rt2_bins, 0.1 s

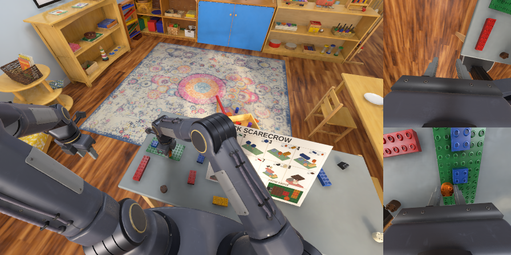R 435 218 28, 0 0 -100, 99 -11 0, 30. L 278 487 186, 0 0 -100, 2 -100 0, 45. Base. Camera 46 18 768, 61 12 -78, 20 -98 0

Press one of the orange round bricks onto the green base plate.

0 128 128 125 128 128 128 217 128 128 128 128 128 128 152 128 128 128
